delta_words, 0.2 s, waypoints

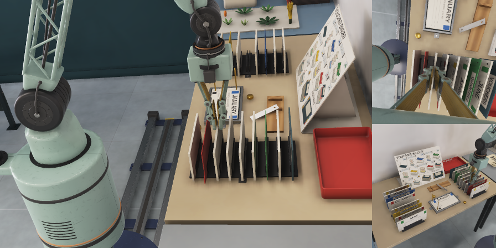R -13 824 1217, 0 100 0, 99 0 -13, 5. Camera 942, -8 56 83, 99 13 0

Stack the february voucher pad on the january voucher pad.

R right 1 up 7 away 1 close 5
